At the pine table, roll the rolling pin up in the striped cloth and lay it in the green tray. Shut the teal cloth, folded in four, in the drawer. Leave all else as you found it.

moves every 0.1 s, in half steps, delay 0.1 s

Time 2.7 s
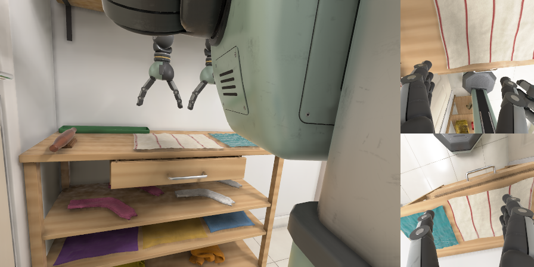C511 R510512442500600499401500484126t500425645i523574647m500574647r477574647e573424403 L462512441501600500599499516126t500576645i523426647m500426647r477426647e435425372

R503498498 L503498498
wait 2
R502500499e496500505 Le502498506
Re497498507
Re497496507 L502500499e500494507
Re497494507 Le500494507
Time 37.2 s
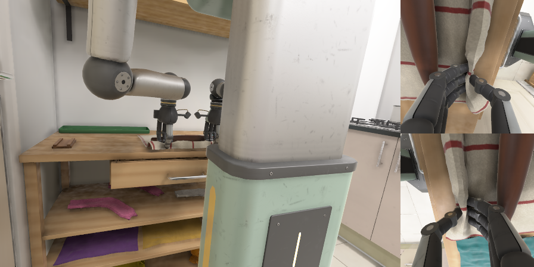C511 R518552463500600500458500591006t500482646i523504647m500505647r477507647e575498395 L469552441500600501542501409001t500512644i523496646m500493646r477497646e449496362

Rt500507499r500495500 L501504497t500502500m500505500
Rt500506500r500495500 L500506496t500496499m500503499r500502499
Rt500506500 Lt500491497i500504498m500505498r500504498
Rt500505498i500498499m500497499r500499499 Lt500486495i500506497m500507497r500506497
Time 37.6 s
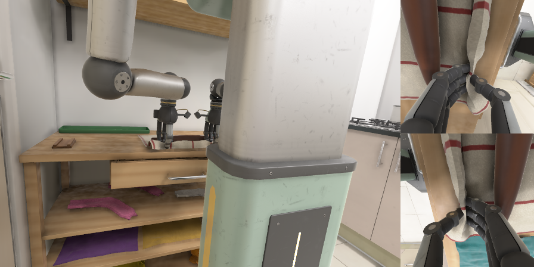C511 R518551463499600501458499591000t500485646i523501647m500502647r477502647e575498395 L469552441500600501542501409000t500512645i523499647m500495647r477500646e449496362

Rt500510496i500495498m500493497r500496498 Lt500486494r500506497
Rt500515493i500493497m500491496r500494497
Rt500516493i500493497m500490496
L499504498
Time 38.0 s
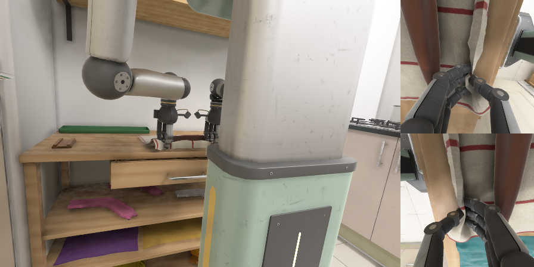C511 R518551463499600501458499591000t500486646i523498646m500503647r477497645e576498395 L469552441500600501542501409000t500510645i523501645m500493647r477505644e449496362

Lr500501500
hold
hold
hold
R502500496 L500500496
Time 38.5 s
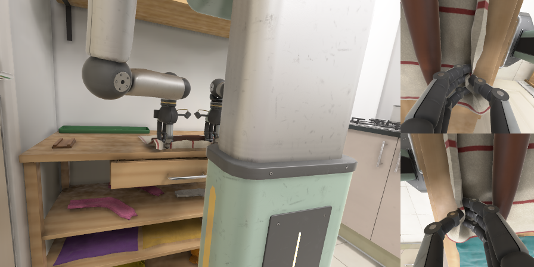C511 R518551463499600501458499591000t500486646i523496645m500503647r477495644e576498395 L469552441500600500542501409000t500510644i523501645m500493647r477505644e448496362

R505496492 L502496492
R507486489 L504486488m500510496
R506478484502502499500 L506476484i500504498
R507474481 L507474481502498499500
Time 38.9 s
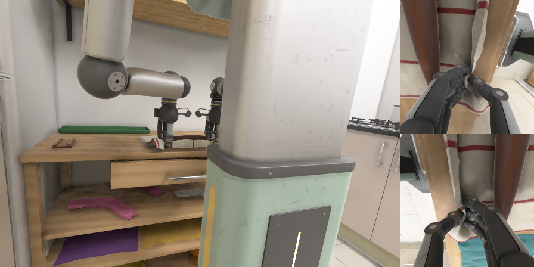C511 R518550462499600501458499591000t500487646i523496645m500504648r477495644e577498394 L470550439499600500542501409000t500509644i523501645m500492648r477505644e446496362

R508474483 L508474483
R506480487 L508480486501500502500
R502488492 L505486492
L501492494500500500500
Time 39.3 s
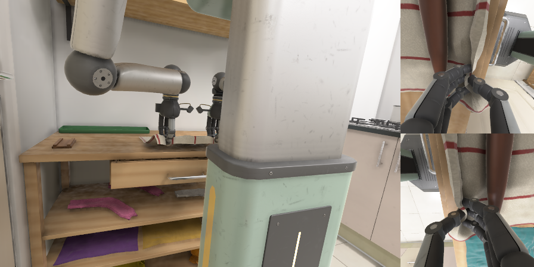C511 R519545459500600502459498591000t500488645i523496645m500505649r477495644e581498394 L471545436499600502542502409000t500509644i523501645m500492648r477505644e440495361

Rt500513494
hold
hold
hold
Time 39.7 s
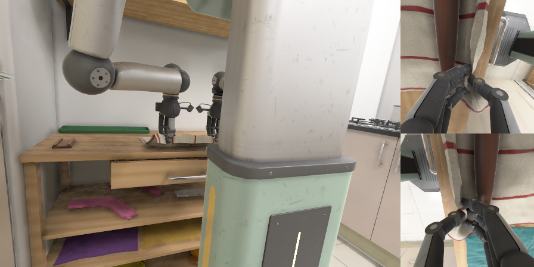C511 R519545458500600501459499591000t500488645i523496645m500505649r477495644e581498394 L471544436499600502543502410000t500509644i523502645m500492648r477505644e439494361

L500500500
hold
hold
hold
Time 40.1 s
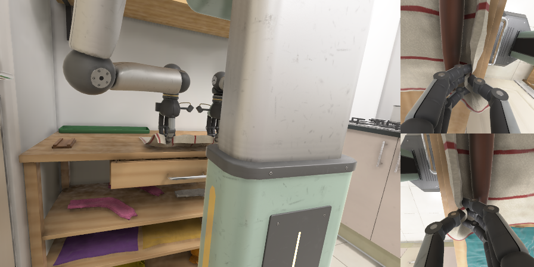C511 R519545458500600501459499591000t500488645i523496645m500505649r477495644e581498394 L471545436499600501543502410000t500509644i523502645m500492648r477505644e439494362

hold
R503492493503500501500 L503492493
R505484490 L505486490
R506476487504498502500 L506478487503500501500
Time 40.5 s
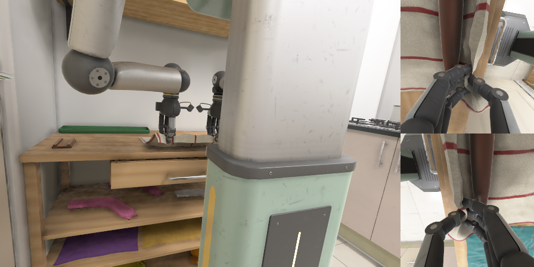C511 R519544458500600502459498591000t500488645i523496645m500505649r477495644e582498394 L472544436499600502543502410000t500509644i523502645m500492648r477505644e439494362

R502472489504498502500 L507472489504502502500
R497472502505498504500 L500472504507502503500
R490476521505500504500 L491476523507500503500
R482484535504500502500 L485484536506500501500
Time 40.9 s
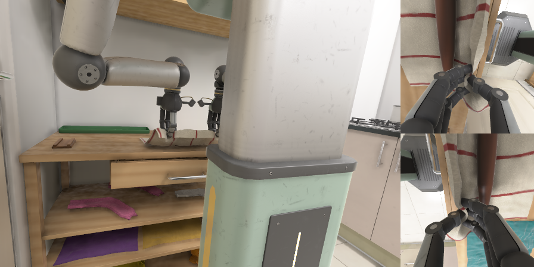C511 R519538458497600506458494590000t500488645i523495645m500505649r477495644e584498393 L472538436498600505542506409000t500508644i523503645m500492648r477506644e434493362

R479494542504500502500 L481494541504500502500
R482502542504500502500 L479504542504500502500e517502523
R484510538504500502500i500499499 L481510538
R484516531 L485514533503500501500
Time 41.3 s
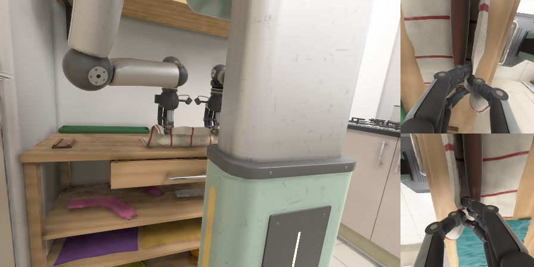C511 R515538467496600508458491590000t500489645i523494644m500505649r477495644e579498398 L468538445496600508542509410000t500508644i523503644m500492648r477506644e435493367

R489516524 L488516526
R492512517 L494514516
R495508510 L496508509
R499504503502500499500
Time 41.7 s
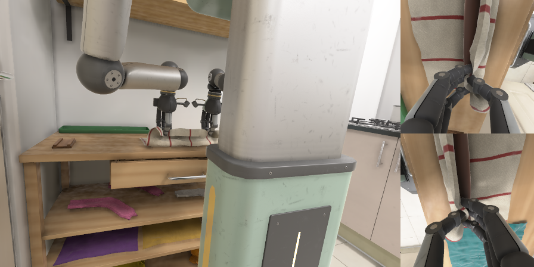C511 R512541472495600509458490590000t500489645i523494644m500505649r477495644e574498401 L465541450496600509542509410000t500508644i523504644m500492648r477506644e442494369

L500500500
hold
hold
hold
hold
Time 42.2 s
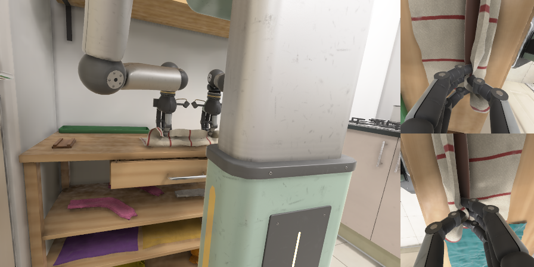C511 R512542472496599509458490590000t500489645i523494644m500505649r477495644e574498401 L465542451496600509542510410000t500508644i523504644m500492648r477506644e443494369

R500500500t500509495i500503500m500492495r500503500 L499498498t500492496i500499500m500510496r500499500
R498500501t500496498i500518503m500507498r500518503 L498500501t500499498i500492501m500503497r500491501
R498500504t500480500i500532503m500523498r500533503 L498500504t500507500i500484502m500495498r500482502
R497500507t500474501i500535502m500528499r500536502 L497500507t500510501i500482502m500493498r500481502
R495500508 L497500507t500511502m500492500r500485502
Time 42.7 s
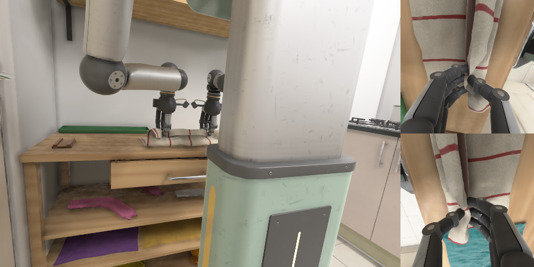C511 R512542473496599509458490590016t500482644i523514647m500515647r477514647e573498402 L465542451496600509542510410002t500510643i523495645m500490646r477496645e443494369

R495500508i500516500m500514500r500515500 L497500507t500506502
R497494507503500501500 L497494507504500502500t500503501m500498501
R499486506505500504500i500504500 L497486507510500505500
R502472506508500505500 L500474504520500509500
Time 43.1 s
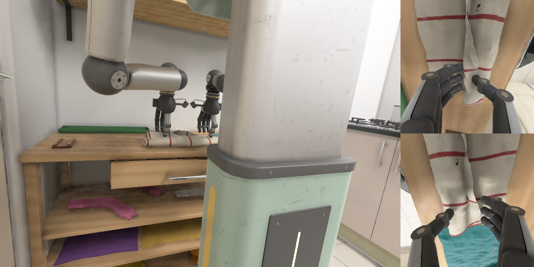C511 R511541475495599511458489590052t500464645i523534647m500534647r477534647e572498403 L464541454495599511542512410016t500518645i523484646m500484647r477485646e444494370

R508460505510500505500 L508464502529502512500
R524462508510500505500 L524470501536504515500
R544468513509500504500 L540482503538508516500
R558476517507500503500 L553492505539510513500
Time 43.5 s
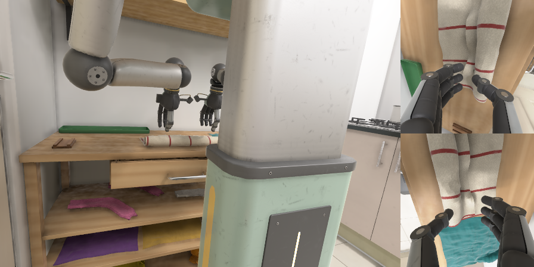C511 R514534477491598518459481589053t500464645i523535647m500534647r477535647e576498402 L467535455486593533537536414016t500518645i523484646m500484647r477485646e436492367

R568480521504500502500 L563500505541512512500e498496504
R572484521503500501500 L567504505542512514500e513502509
R571484519503500501500 L566504503542512514500e528510499
R570484517503500501500 L564504504539512513500e542518476
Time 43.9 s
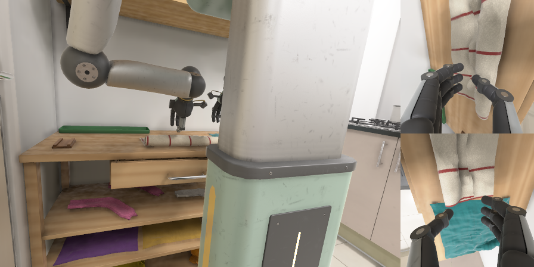C511 R529530482490597521459477588053t500463645i523535647m500534647r477535647e578498396 L480535457481577561525564427016t500518645i523484646m500484647r477485646e433491368

R563484517503500501500 L559504503536512513500e550522459
R546486513 L544502503528510511500e539516464
R530492507 L527500502518506505500e524510478
R514496503502500499500 L513500501510502501500e510504489
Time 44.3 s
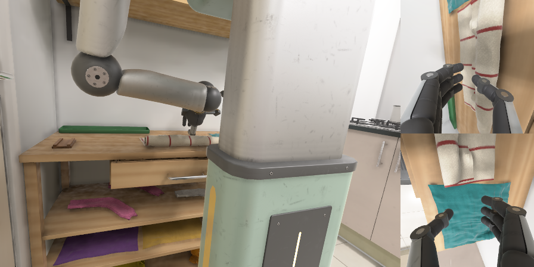C511 R541527486489597522459476588053t500463645i523535647m500534647r477535647e575498392 L491536459480560578514580442016t500518645i523484646m500484647r477485646e443495362

Le502502496
hold
hold
L499500498
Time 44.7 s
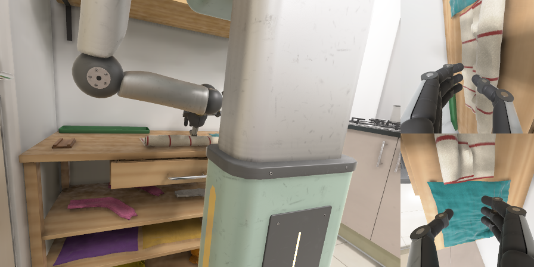C511 R542527486489597522459475588053t500463645i523535647m500534647r477535647e575498392 L492536459481557580514582444016t500518645i523484646m500484647r477485646e444496361

L498508504
L495516510
L495518508
L498516504
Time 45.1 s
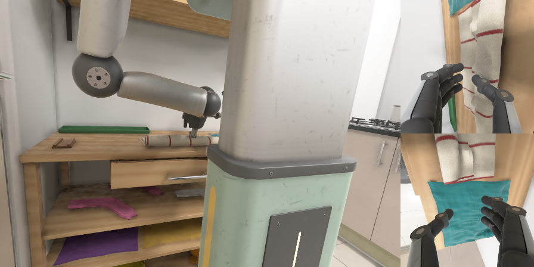C511 R542527486490597522459475588053t500463645i523535647m500534647r477535647e575498392 L491538461481557580514582444016t500518645i523484646m500484647r477485646e444496361

L498510501
L498508504
L491504515
L483500530
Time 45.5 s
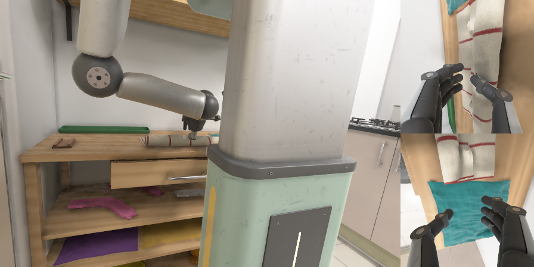C511 R542527486490597522459475588053t500463645i523535647m500534647r477535647e575498392 L491541462481557580514582445013t500515644i523484646m500484647r477485646e444496361

R500498500 L479500542
L478502547t500505501
L476500548t500505502
L476500548t500506502
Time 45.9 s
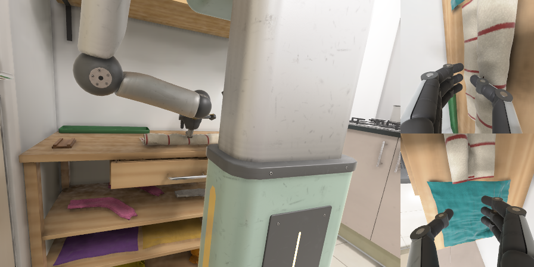C511 R542527486490597522459475588053t500463645i523535647m500534647r477535647e575498392 L486540471481557580514582444013t500515644i523484646m500484647r477485646e442495365

L479502542t500506502
L484502534501502502500t500506502
L488502519t500506502
hold
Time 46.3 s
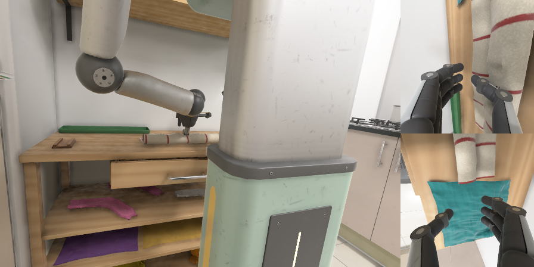C511 R542527486490597522459475588053t500463645i523535647m500534647r477535647e575498392 L483540480481557580513582444015t500517645i523484646m500484647r477485646e441494369

Lt500506501
hold
hold
hold
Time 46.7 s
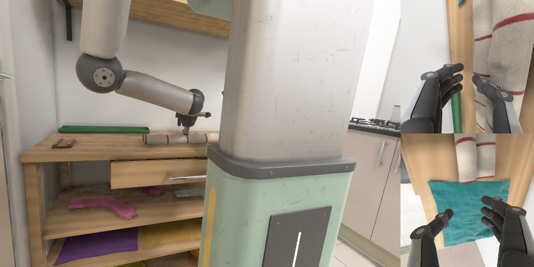C511 R542527486489597522459475588053t500463645i523535647m500534647r477535647e575498392 L483540480481557580514582444016t500518645i523484646m500484647r477485646e441494370

L498496497
L498488494
L504490488t500502500
L509494477t500498499
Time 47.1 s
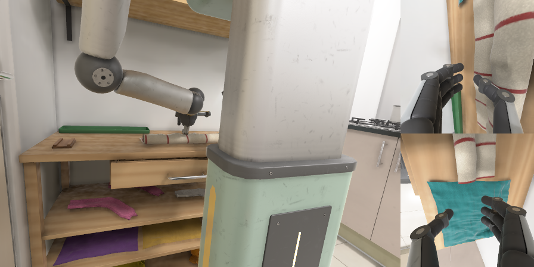C511 R542527486490597522459475588053t500463645i523535647m500534647r477535647e575498392 L482539480481557580513582444020t500522646i523484646m500484647r477485646e440494369

L516500466t500496499
L519504459
L517510463
L512510474
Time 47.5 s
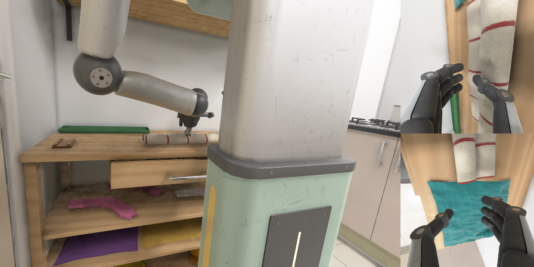C511 R542527486490597522459475588053t500463645i523535647m500534647r477535647e575498392 L486539473481557580513582445017t500519645i523484646m500484647r477485646e441494366

L505510485
L497508499
L491504515
L485500528t500506502
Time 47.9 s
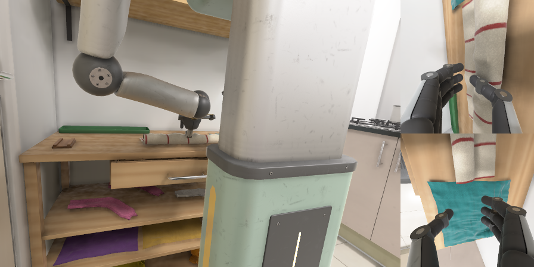C511 R542527486490597522459475588053t500463645i523535647m500534647r477535647e575498392 L486541471481557580513582445011t500513643i523484646m500484647r477485646e442495364

L481500538
L478500544t500507502
L475502547t500507502
L477504546t500508502
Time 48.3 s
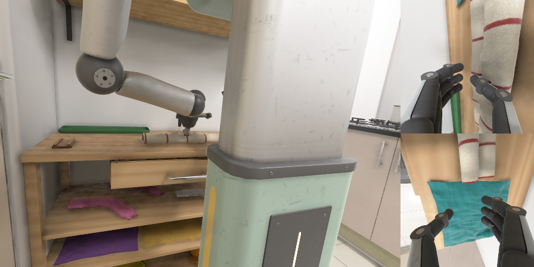C511 R542527486489597522459475588053t500463645i523535647m500534647r477535647e575498392 L483540480481557580513582445013t500515644i523484646m500484647r477485646e442494368

L476504541t500508502
L482502531t500508502
L486494516t500507502
L494490502
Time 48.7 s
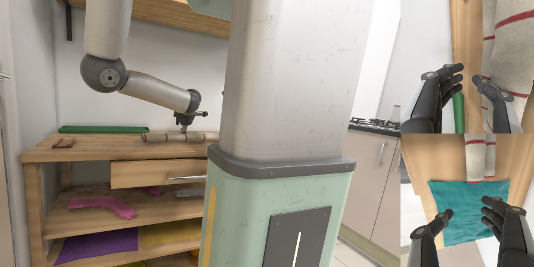C511 R542527486489597522459475588053t500463645i523535647m500534647r477535647e575498392 L479540488481558580514582444017t500519645i523484646m500484647r477485646e442493372

L502490489t500502501
L509494477t500497499
L515498464t500495499
L519502455
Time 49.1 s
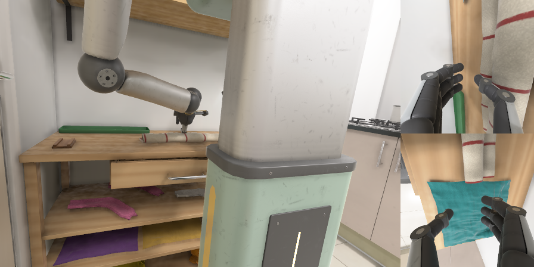C511 R542527486490597522459475588053t500463645i523535647m500534647r477535647e575498392 L480539485481557580513582444020t500522646i523484646m500484647r477485646e441493371

L518508460t500497499
L512514471
L506514487
L499514498
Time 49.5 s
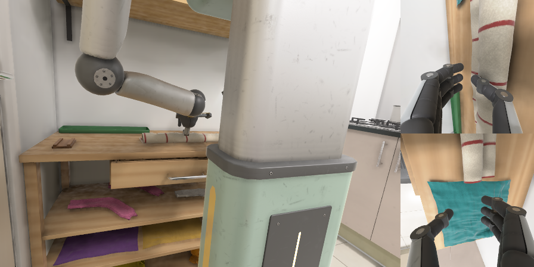C511 R542527486490597522459475588053t500463645i523535647m500534647r477535647e575498392 L483540478481557580513582445013t500515644i523484646m500484647r477485646e442494367

L492506514
L487502527t500507502
L481500538t500508503
L477502543t500509503
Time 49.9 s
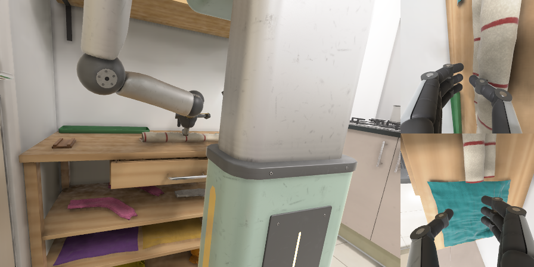C511 R542527486490597522459475588053t500463645i523535647m500534647r477535647e575498392 L482541482481557580513582445011t500513643i523484646m500484647r477485646e442494368

L478504547t500509503
L477504546t500509503
L480504539t500510503
L483504532
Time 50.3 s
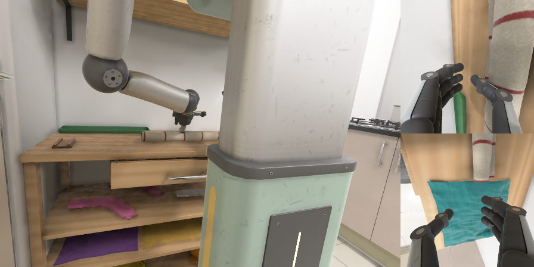C511 R542527486489597522459475588053t500463645i523535647m500534647r477535647e575498392 L477540492481557580513582444014t500516645i523484646m500484647r477485646e442493373

L490504518
Lt500506501
L497506499
Lt500503500
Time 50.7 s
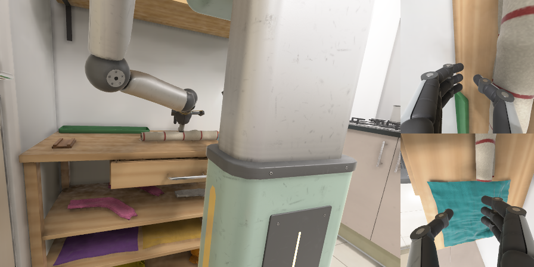C511 R542527486490597522459475588053t500463645i523535647m500534647r477535647e575498392 L476540495481558579514582444019t500521646i523484646m500484647r477485646e443493375

L496504498t500502499
L496496498t500501499
L498490497t500500499
L504490488t500499499
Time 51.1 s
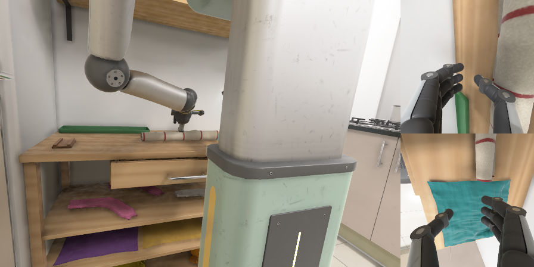C511 R542527486490597522459475588053t500463645i523535647m500534647r477535647e575498392 L475539495481558579513582444020t500522646i523484646m500484647r477485646e442493375

L510494475t500496499
L518498460
L522504453
L520510457t500498500
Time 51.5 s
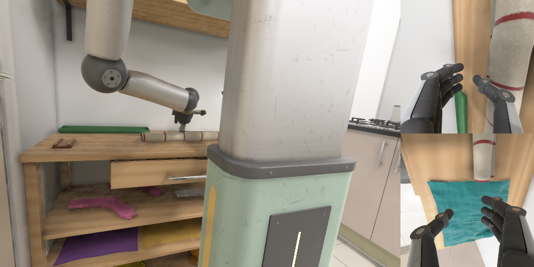C511 R542527486490597522459475588053t500463645i523535647m500534647r477535647e575498392 L478539489481557580513582444018t500520645i523484646m500484647r477485646e442493372

L514512470
L506508487
L499506498
L491502515
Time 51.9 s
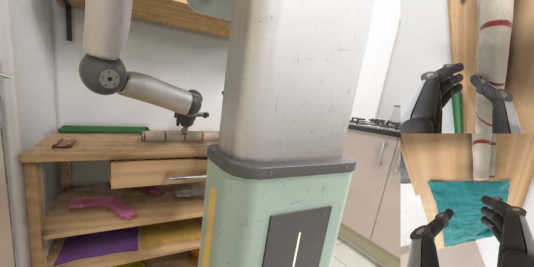C511 R542527486490597522459475588053t500463645i523535647m500534647r477535647e575498392 L481540484481557580513582445012t500514644i523484646m500484647r477485646e443494369

L484500531t500505502
L480500543t500506502
L479500549t500506502
L475502551t500506502
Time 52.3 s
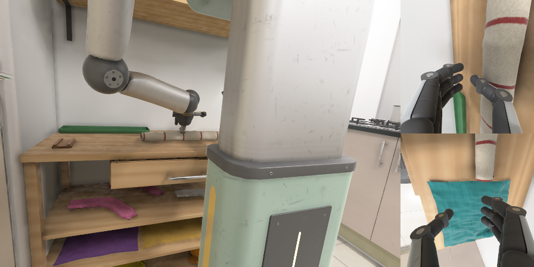C511 R542527486490597522459475588053t500463645i523535647m500534647r477535647e575498392 L477540492481557580513582445013t500515644i523484646m500484647r477485646e443494372

L473502550t500507502
L477502543
L480502536
L487496520t500505501
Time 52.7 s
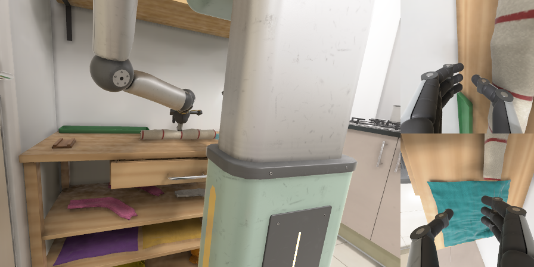C511 R542527486490597522459475588053t500463645i523535647m500534647r477535647e575498392 L473540502481557580513582444016t500518645i523484646m500484647r477485646e444492378

L496490505
L502488489
L510492475t500499500
L517500459t500497499
